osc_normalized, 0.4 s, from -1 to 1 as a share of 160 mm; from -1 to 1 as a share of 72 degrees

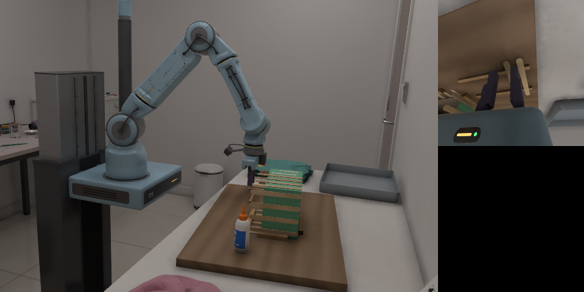R 511 48 58, 0 0 -100, -7 100 0, 22. Base. Camera 823 -1197 451, -32 92 -22, 94 34 4

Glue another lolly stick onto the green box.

[0.000, 0.001, -0.087, 0.000, 0.000, 0.000, 0.38, 0.000, 0.000, 0.000]
